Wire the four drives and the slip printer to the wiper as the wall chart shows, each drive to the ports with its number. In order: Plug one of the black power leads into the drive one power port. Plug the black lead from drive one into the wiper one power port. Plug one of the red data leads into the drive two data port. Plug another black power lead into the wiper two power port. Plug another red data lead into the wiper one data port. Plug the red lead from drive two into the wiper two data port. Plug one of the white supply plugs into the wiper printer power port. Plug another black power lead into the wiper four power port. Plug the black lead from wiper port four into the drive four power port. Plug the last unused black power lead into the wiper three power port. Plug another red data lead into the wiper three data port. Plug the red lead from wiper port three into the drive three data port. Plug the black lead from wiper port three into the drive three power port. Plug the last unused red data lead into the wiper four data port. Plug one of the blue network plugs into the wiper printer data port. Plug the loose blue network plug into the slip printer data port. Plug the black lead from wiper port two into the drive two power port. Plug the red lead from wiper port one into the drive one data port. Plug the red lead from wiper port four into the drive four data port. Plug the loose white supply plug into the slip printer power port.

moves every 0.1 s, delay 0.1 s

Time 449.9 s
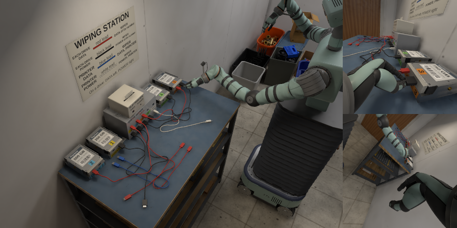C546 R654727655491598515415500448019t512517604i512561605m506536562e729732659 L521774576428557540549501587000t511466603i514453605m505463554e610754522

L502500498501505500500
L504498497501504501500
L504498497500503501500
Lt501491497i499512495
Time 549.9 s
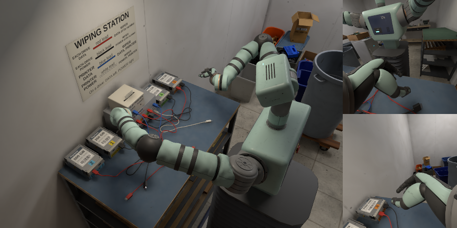C546 R540727543430551550559500581007t513525604i513554605m505536562e611680541 L471751422505579439400501493020t513483604i513438605m506464562e481690391

L495557508
L498546504
L500533501
L501517499
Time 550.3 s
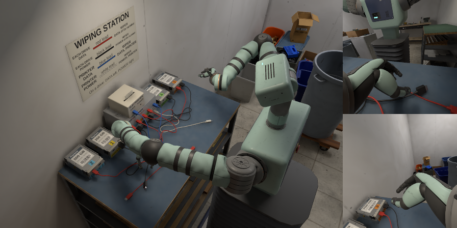C546 R540727543430551550558500581007t513525604i513554605m505536562e611680541 L470769424505580440400501493020t513484604i513438605m506464562e483705399

hold
L501499499
hold
L501499497
L502501489
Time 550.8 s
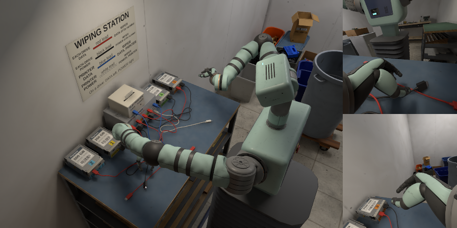C546 R540727543430551550559500581007t513525604i513554605m505536562e611680541 L470771424504580440400500493020t513484604i513438605m506464562e483706399

L502504480
L502507475
L502508475
L503509480
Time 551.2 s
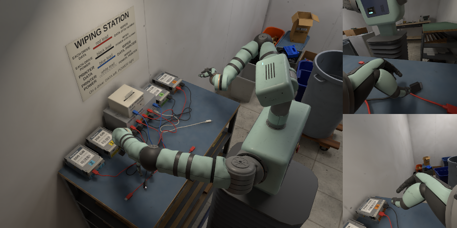C546 R540727542430551550558500581007t513525604i513554605m505536562e611680541 L470773416504580440400500493020t513484604i513438605m506464562e480706389

L504510485
L505508492
L506505498
L506504500
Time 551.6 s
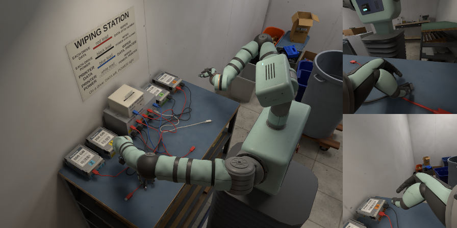C546 R540727542430551550559500581007t513525604i513554605m505536562e611680541 L471778411504580440400500493020t513484604i513438605m506464562e479708385

L506503500
L506502499
L505501499
L502499499
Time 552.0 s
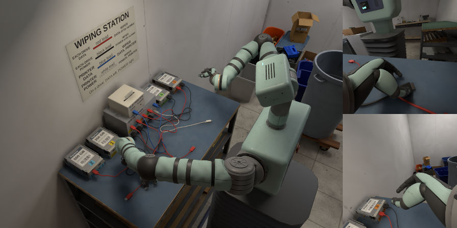C546 R540727542430551550558500581007t513525604i513554605m505536562e611680541 L474780411504580440400500493021t513484604i513438605m506464562e479709385

L498499499
L496498499
L496497499
hold
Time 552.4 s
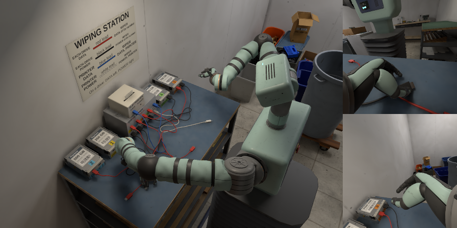C546 R540727542430551550559500581007t513525604i513554605m505536562e611680541 L472779411504580440400500493021t513484604i513438605m506464562e479709386

L500498499
hold
hold
hold
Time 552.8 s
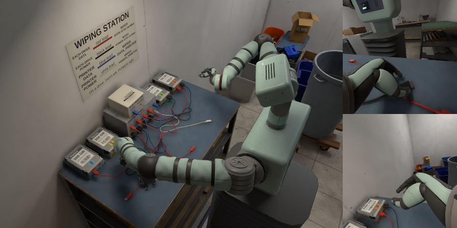C546 R540727542430551550558500581007t513525604i513554605m505536562e611680541 L472779411504580440400500493021t513484604i513438605m506464562e480709386

hold
hold
hold
Lt500499500i500501500
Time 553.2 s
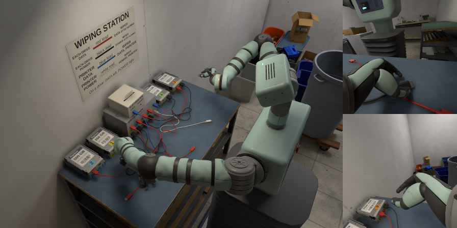C546 R540727542430551550559500581007t513525604i513554605m505536562e611680541 L472779411504580440400500493021t513484604i513438605m506464562e480709386

L500499500t500497500i500503500
Lt500493499i501506499
L501498500t500498500i500502500
L503498500t500498500i500503500
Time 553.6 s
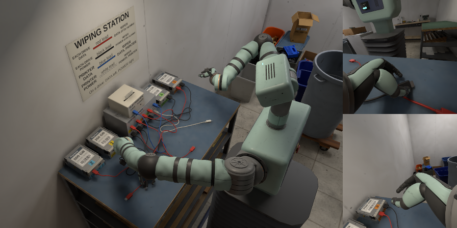C546 R540727542430551550559500581007t513525604i513554605m505536562e611680541 L471779412504580440400500493014t513480604i513442605m506464562e480709386

L505499500t501491498i501509498m500500498
L506500499t500500501i500501500m499500500
L505501499t500492498i501508498m500500499
L504501499t499503501i499496501m500500501
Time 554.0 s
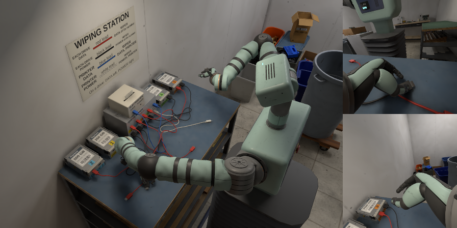C546 R540727542430551550559500581007t513525604i513554605m505536562e611680541 L473780412504580440400500493009t514476604i513446604m505464561e480709386

Lt499503501
L502500499t498505501
Lt498505501
Lt497505501
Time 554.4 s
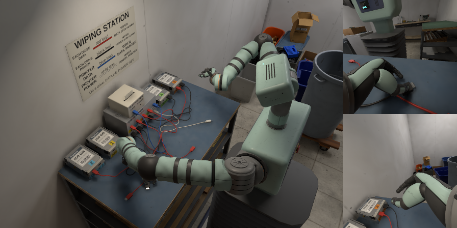C546 R540727543430551550559500581007t513525604i513554605m505536562e611680541 L474780412504580440400500493011t514477604i513443605m505464562e480709385

Lt497505501
Lt496505501
L500500498500500498500t497500500i500502500
L499499498500500494500t498496500i500504500
L497498498501500490500i500504500
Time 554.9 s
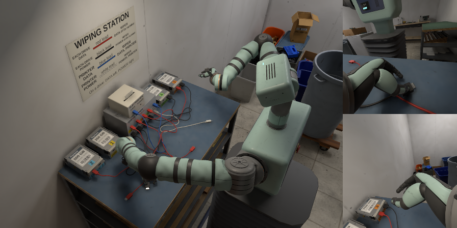C546 R540727542430551550559500581007t513525604i513554605m505536562e611680541 L474779412507579440400504493010t514477604i513444605m505464562e480710387

L497499498501500492500t499496500i500504500
L498499499t499496500i501504500
L499499498t498496500i500504500
L499499498i500505500
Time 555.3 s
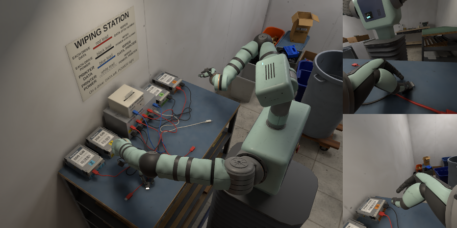C546 R540727543430551550559500581007t513525604i513554605m505536562e611680541 L472779412513579440401511493003t514472604i513449605m505464562e481711390

L498500499t499500500i500501500
L498500499t499494498i501506498m500500499
Lt500488496i502513495m500500498
Lt501481492i504519491m500500497
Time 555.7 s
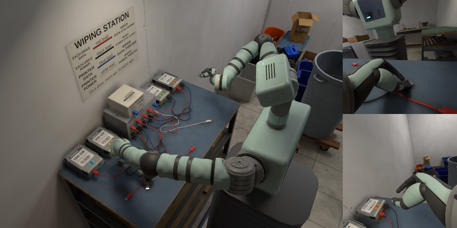C546 R540727542430551550559500581007t513525604i513554605m505536562e611680541 L471780412513579440401511493000t514466603i514456604m506464561e481712391

Lm500500497
Lt500492497i501508497m500500497
Lt499505502i499495503m500500503
Lt499504501i499496502m500500503
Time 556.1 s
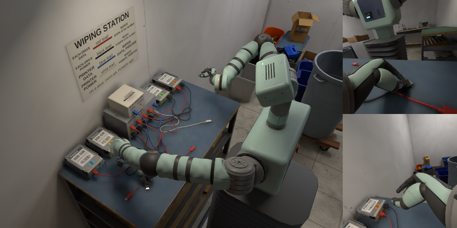C546 R540727542430551550559500581007t513525604i513554605m505536562e611680541 L471780412513579440401511493000t513465603i514456604m506464559e481712391

Lt499509501i499491501m500501503
L501499499500500503500t499513501i499491500m500500502
L501499499500500506500t499514501
L501499499500500506500t499512501
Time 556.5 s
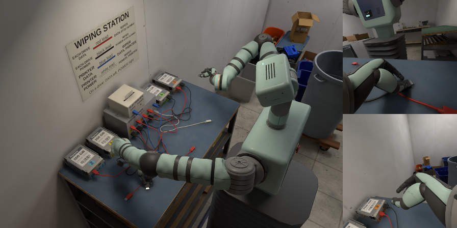C546 R540727543430551550559500581007t513525604i513554605m505536562e611680541 L471779412508580440400505493009t513476604i513446605m506464563e481710389

L500499499500500504500t498509501
L501499499500500502500t499500500
L501499499t500497500
L501499499t500495500
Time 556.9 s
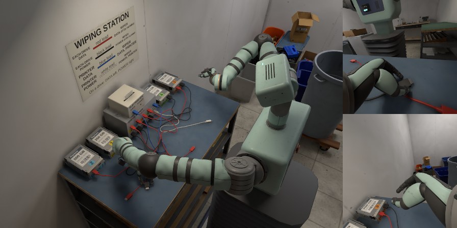C546 R540727542430551550559500581007t513525604i513554605m505536562e611680541 L471780412506580440400502493012t512479604i513445605m506464563e480710388

L501500499
Lt500498500
hold
hold
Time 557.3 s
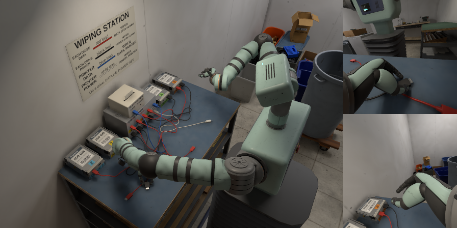C546 R540727542430551550559500581007t513525604i513554605m505536562e611680541 L471780412506580440400502493010t513477604i513445605m506464563e480710388

L501500499t500503500i500496500
L501501499500499501500
L501502499t500503500
L501502499500499501500
L501502499500498501500
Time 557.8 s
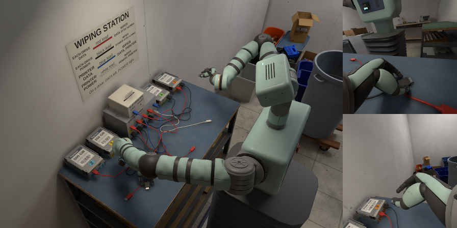C546 R540727542430551550559500581007t513525604i513554605m505536562e611680541 L470781412506580440400501492014t512479604i513441605m506464563e480711388

L501502499
L501501499
hold
hold
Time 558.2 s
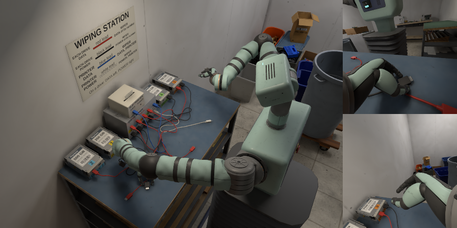C546 R540727543430551550559500581007t513525604i513554605m505536562e611680541 L470782412506580440400500490015t513480604i513441605m506464563e481712388

L501500498500500500500t499495500i500505500
hold
Li500506500
Lt499495499i500506499
Lt501487497i502514496m500500498
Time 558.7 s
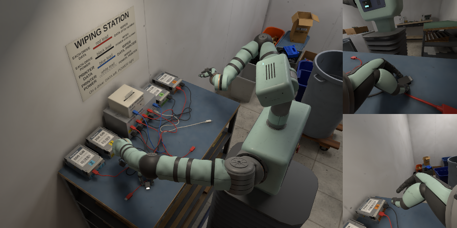C546 R540727543430551550559500581007t513525604i513554605m505536562e611680541 L471782412506580440400500490011t513477605i513443606m506464563e480712388

Lt501480493i503521492m500500497
Lt502479492i504522491
Lt501479492i503521492m500500497
Lm500500497
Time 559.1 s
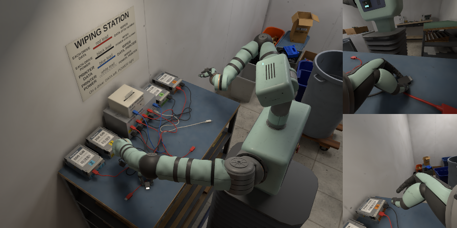C546 R540727543430551550558500581007t513525604i513554605m505536562e611680541 L470782412506580440400500490007t514474604i516446605m506464560e480712388

hold
Lm500500497
hold
L501493499500501500500t503476490i505524490m500500497
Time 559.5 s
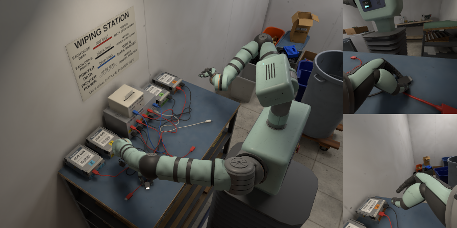C546 R540727542430551550559500581007t513525604i513554605m505536562e611680541 L470782412506580440400500490007t513474604i513446605m506464556e480712388

L500480499500502500500t503475489i505525489
L497472500500509500500t502482493i504519493m500500498
L491471502500519500500t500489497i502512497m500499498
L487476505500526500500t500486496i502515495
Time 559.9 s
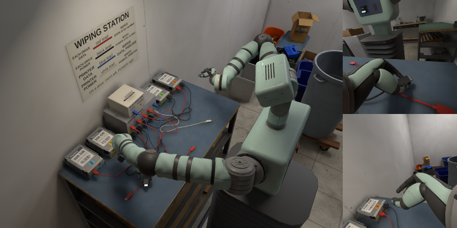C546 R540727542430551551559500581007t513525604i513554605m505536562e611680541 L468772412497580440400500506007t513474604i514446605m506463554e480703390

L484483506500529500500t501483495i501518494
L482488506499530500500t502481493i503520492
L482492505499530500500t503479492i504521492
L483495504500529500500t503478491i504522491
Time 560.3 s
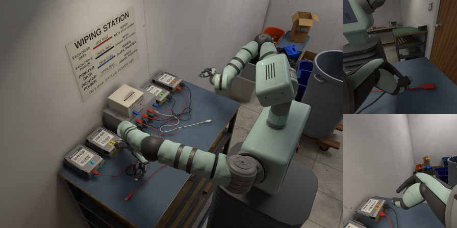C546 R540727543430551550559500581007t513525604i513554605m505536562e611680541 L459767416472580447412501548008t513474604i513446605m506463553e483696399

L483497503500529500500t503477491i504523491
L484497503500530500500t503476490i503525489
L484498503500530500500t503475490
L484498503499529500500t503476491i505524490
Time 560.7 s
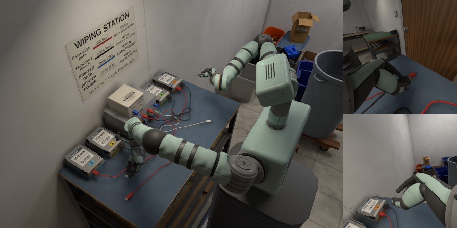C546 R540727543430551550559500581007t513525604i513554605m505536562e611680541 L450767418450580467447502585007t513474604i513446605m506463553e484691401

L483498503499529500500t502480493i503521492
L483498503500529501500t502478491i504522491e497493490
L483498503501529500500t502480492i504520492
L482498502500529500500t501481493i503519493
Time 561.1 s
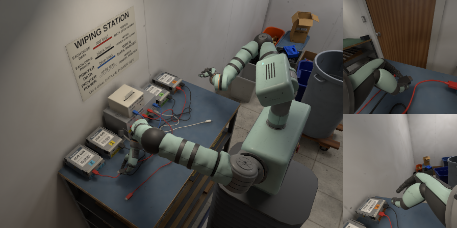C546 R540727543430551550558500581007t513525604i513554605m505536562e611680541 L442766421441580488483502599007t514474604i513446605m506463553e483687397

L481499502500529501500
L480499503500529500500t502479492i503522491
L478500504500528500500i504521492
L476502505500528500500
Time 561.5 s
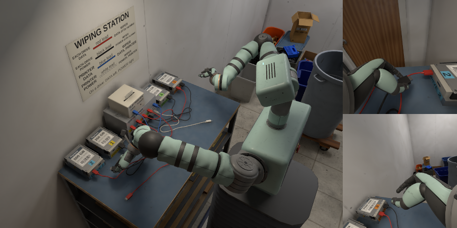C546 R540727543430551550558500581007t513525604i513554605m505536562e611680541 L433767424442580514527503596008t514474604i513446605m506463553e481684389

L474505505501528500500
L476510505501523501500
L481515505501513501500t502477491i502523490
L488513504500505500500t502476490i502524489
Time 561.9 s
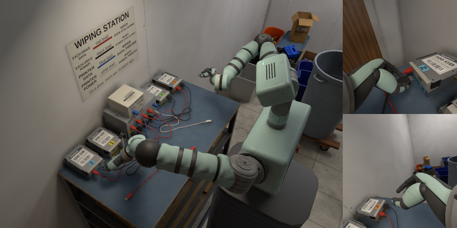C546 R540727542430551550558500581007t513525604i513554605m505536562e611680541 L423772428449580532556503583008t514474604i515446606m506463553e479688384

L495506502
L500500500501500501500t502479492i502521492
Lt501486495i501514495
Lt501489497i501511497
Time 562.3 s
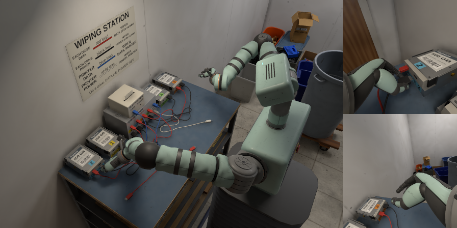C546 R540727543430551550558500581007t513525604i513554605m505536562e611680541 L422773428449580533557503582008t514475604i513446605m506463553e479690384

Lt500489497
Li502510497
L499498500500504499500
L496497500500511497500
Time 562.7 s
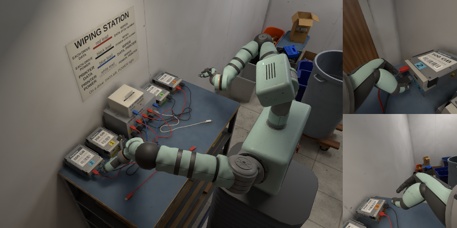C546 R540727543430551550558500581007t513525604i513554605m505536562e610680541 L421773429452580535561502579009t514475604i513446605m506463553e479690383

L494497500500512497500
L495498500500508499500t500484495i502514496
L496498500t500487496i502511497
L498499500500500500500i501511497
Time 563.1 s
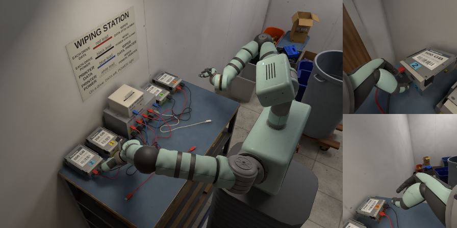C546 R540727542430551550559500581007t513525604i513554605m505536562e611680541 L419773429457581540569501573008t514475604i513446605m506463553e479689380

L499499500500497500500
L499499499501495500500t501485495i502514495
L499499499501493500500t502482494i503517494
L499498500500491500500t502479493i503519493
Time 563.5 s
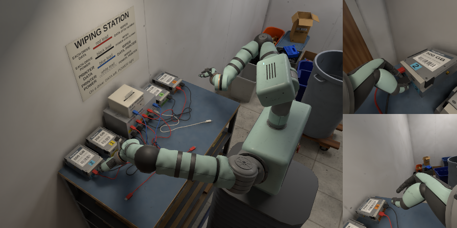C546 R540727542430551550559500581007t513525604i513554605m505536562e610680541 L419773429455581537564500577008t513476604i513447605m506463553e479690382

L500498502500491500500t503476491i503521492
L500498504500492500500t503474489i504523490
L500498504500495500500t504473489i505524490
hold
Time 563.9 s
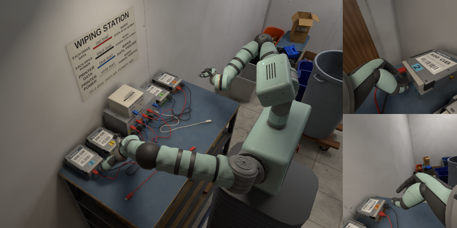C546 R540727542430551550558500581007t513525604i513554605m505536562e610680541 L419773430451582531555500584007t512474604i513446605m506463553e480691386

L500499502500499501500t504474489i504525489
Lt504475490i505524490
L499499501t503477491i504523491
Li504522491
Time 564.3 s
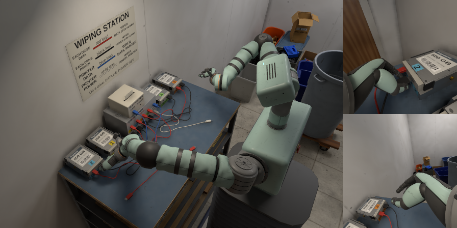C546 R540727542430551550558500581007t513525604i513554605m505536562e610680541 L419773430451581531554501584007t513474604i513446605m506463553e480692386

Lt503478492i504521492
hold
Lt506476490i499524489
L501499501t507475489i500525488
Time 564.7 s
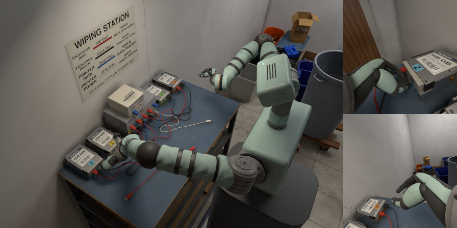C546 R540727542430551550559500581007t513525604i513554605m505536562e610680541 L419773430451581531554501584007t510474604i517446605m506463553e480692387

L504498500t508474489
L505498499i501525489
L504498498t506479492i500520492
Lt504487496i500512497
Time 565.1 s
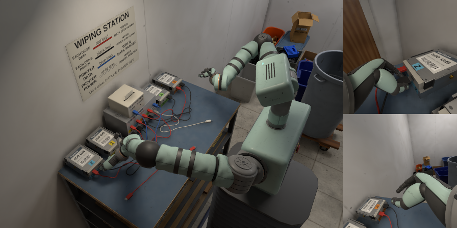C546 R540727543430551550559500581007t513525604i513554605m505536562e611680541 L420773430450581531554501584008t516475604i513446605m506463553e480691386

Lt501489497i501509498
Li501508498
Lt499491497
Lt498492498
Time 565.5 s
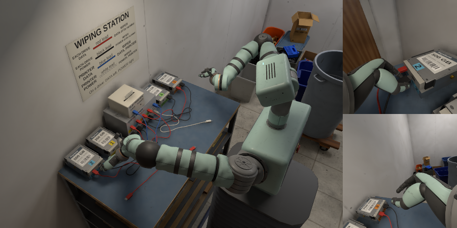C546 R540727542430551550559500581007t513525604i513554605m505536562e611680541 L420773430450581531554501584008t517474604i512445606m506463553e480691386

hold
Lt499490497i502510497
L501499499500503500500i502511497
L501499498499511502500t500488497
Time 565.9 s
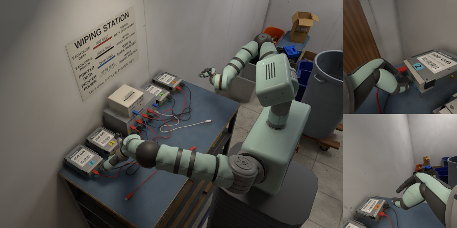C546 R540727543430551550558500581007t513525604i513554605m505536562e611680541 L420773430451581532555501583009t515475604i513445605m506463553e480690386

L501498496497518504500t500488496
L501498496497521504500t499487496i501512496
L500498497498519503500
L498499499499512502500t499486496i502514496
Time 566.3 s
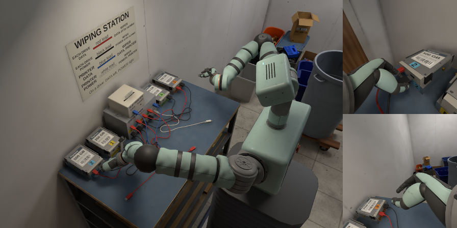C546 R540727542430551550558500581007t513525604i513554605m505536562e611680541 L420773429457580542576507564008t515475604i512445605m506463553e479688379

L496499500500505501500t499487496i502512496
L497498500500500500500t499488496
L498498499500498500500
L499499499500496501500
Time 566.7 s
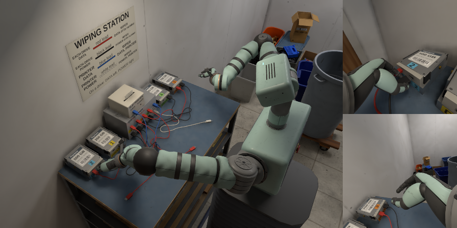C546 R540727543430551550559500581007t513525604i513554605m505536562e610680541 L419773429458580542578508562008t514475604i513446605m506463553e479689378

L501499499500493500500i502511497
L501498500500492500500
L500498501500492500500
L500499502500492500500t501486496i502512497
